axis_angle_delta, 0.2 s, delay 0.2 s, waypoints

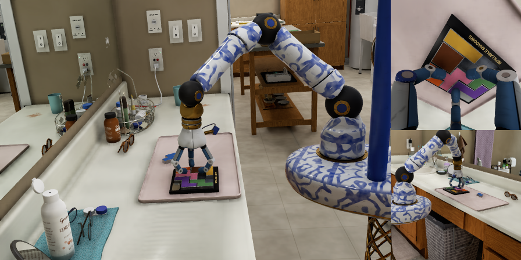R 459 290 35, 7 -1 -100, -53 85 -4, 41, tips 0 -28 133, 25 14 133, -24 14 133. Base. Camera -143 1350 591, 45 -83 -33, -89 -46 -7

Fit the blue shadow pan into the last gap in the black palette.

position: 5.6 -4.6 1.2; rotation: 0.52 -0.85 -0.03 14.5; gripper: 4.1; thumb: 0.0 0.0 0.0; index: 0.0 0.0 0.0; middle: 0.0 0.0 0.0
base: 0.0 0.0 0.0
